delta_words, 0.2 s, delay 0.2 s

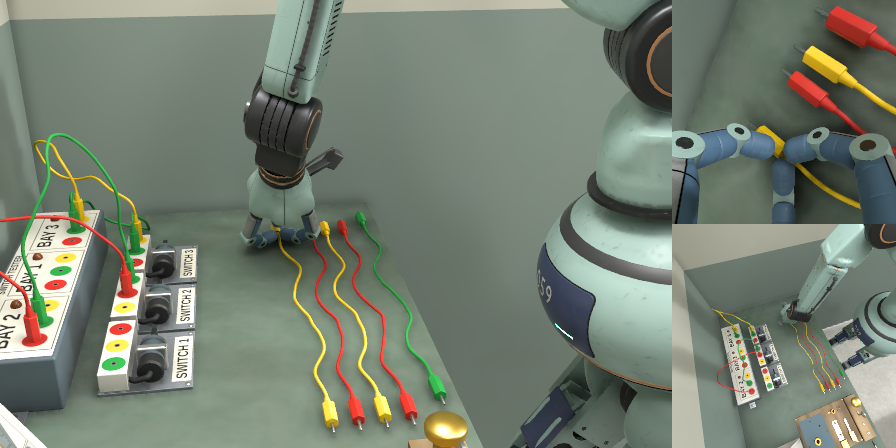R -81 475 987, -8 85 52, 15 53 -84, 9, tips 0 -17 132, 8 4 133, -11 6 133. Base. Camera 483, 0 42 91, 100 0 0

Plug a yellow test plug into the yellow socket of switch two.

R right 1 up 25 away 1 tipaway 0 close 9t500505498i495497496m507496496 B500500500
